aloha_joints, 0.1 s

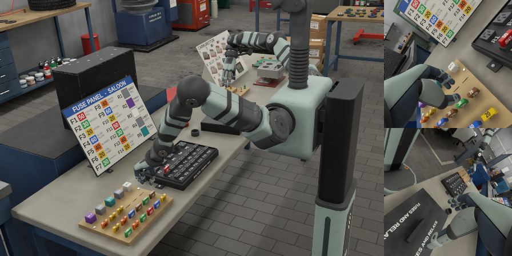R joints 124 40 11 45 4 -96 -125, 519 -426 196, 0 0 -100, -14 99 0, 81, tips 13 -10 103, 18 89 104, 3 90 105, -11 90 102. L joints 146 38 -2 119 10 15 -33, 490 331 77, 1 0 -100, -100 -3 -1, 20, tips 13 -23 104, 20 -56 106, 6 -55 105, -9 -34 55. Torso joints 720. Base. Camera -356 1321 920, 48 -75 -44, -86 -51 -6
[2.548, 0.668, -0.036, 2.077, 0.178, 0.261, -0.584, 0.25, 0.013, -0.023, 0.104, 0.020, -0.056, 0.106, 0.006, -0.055, 0.105, -0.009, -0.034, 0.055, 2.157, 0.699, 0.197, 0.786, 0.066, -1.673, -2.180, 1.00, 0.013, -0.010, 0.103, 0.018, 0.089, 0.104, 0.003, 0.090, 0.105, -0.011, 0.090, 0.102, 0.720, 0.000, 0.000, 0.000]

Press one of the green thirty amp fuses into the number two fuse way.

[2.482, 0.731, -0.081, 2.013, 0.106, 0.255, -0.692, 0.25, 0.013, -0.023, 0.104, 0.020, -0.056, 0.106, 0.006, -0.055, 0.105, -0.009, -0.034, 0.055, 2.148, 0.698, 0.202, 0.776, 0.066, -1.676, -2.180, 1.00, 0.013, -0.010, 0.103, 0.018, 0.089, 0.104, 0.003, 0.090, 0.105, -0.011, 0.090, 0.102, 0.720, 0.000, 0.000, 0.000]
